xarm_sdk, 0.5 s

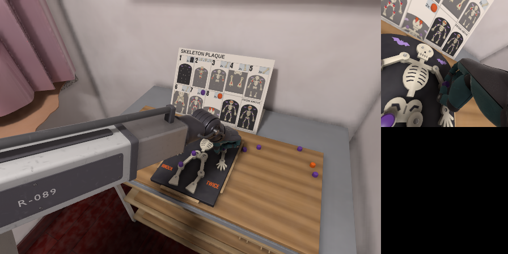R 724 -4 804, 0 -1 -100, 100 0 0, 0, tips 17 34 104, 18 63 105, 7 35 81, -8 30 74, -17 32 66. Base. Camera 297 -323 1382, 49 57 -66, 72 -69 -6
arm.set_servo_cartesian([723.7, -3.5, 804.5, -179.8, 0.4, 90.0])
arm.set_gripper_position(0)
arm.move_thumb(17.3, 34.5, 104.0)
arm.move_index(18.2, 62.7, 104.5)
arm.move_middle(6.8, 34.6, 81.1)
arm.move_ring(-8.2, 30.3, 73.6)
arm.move_little(-17.3, 31.8, 65.6)
base.move(0.0, 0.0, 0.0)

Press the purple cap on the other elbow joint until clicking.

arm.set_gripper_position(43)
arm.move_thumb(17.3, 30.4, 103.8)
arm.move_index(17.7, 65.1, 104.5)
arm.move_middle(6.8, 35.1, 83.1)
arm.move_ring(-8.6, 30.4, 75.6)
arm.move_little(-17.3, 31.8, 67.2)
